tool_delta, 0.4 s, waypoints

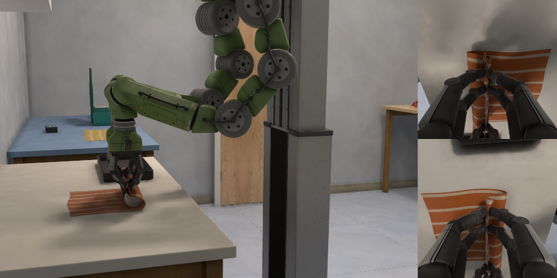R -268 340 1531, 1 100 0, 97 -1 24, 0, tips 18 -6 147, 18 9 147, -18 7 148, -18 -8 148. L -231 340 1376, 0 100 0, -97 0 -24, 0, tips 17 4 147, 18 -10 146, -18 -8 148, -18 7 148. Base. Camera 407, 0 15 99, 100 0 0

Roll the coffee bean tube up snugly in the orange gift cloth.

R500492504501500500500t500534475i500453462m500452459r500547461 L500508504500500500501t501467475i500545465m500547462r500453462 B500500500
